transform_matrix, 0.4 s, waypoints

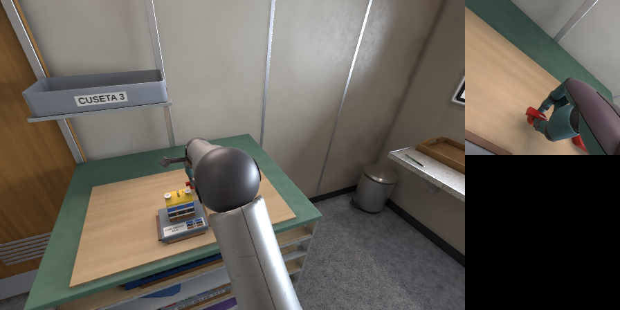R 709 42 62, 0 0 -100, 100 2 0, 0, tips 15 36 124, 16 59 126, 7 44 65, -10 41 57, -21 41 52. Base. Camera 27 124 626, 78 -29 -55, -34 -94 0
matrix: -0.016 1.000 -0.002 0.709 1.000 0.016 -0.001 0.042 -0.001 -0.002 -1.000 0.062; gripper: 0.000; thumb: 0.015 0.036 0.124; index: 0.016 0.059 0.126; middle: 0.007 0.044 0.065; ring: -0.010 0.041 0.057; little: -0.021 0.041 0.052
base: 0.000 0.000 0.000

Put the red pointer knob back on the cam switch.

matrix: -0.402 0.915 -0.002 0.689 0.915 0.402 -0.004 0.052 -0.003 -0.003 -1.000 0.130; thumb: 0.017 0.050 0.119; index: 0.019 0.045 0.120; middle: 0.007 0.045 0.063; little: -0.021 0.042 0.051
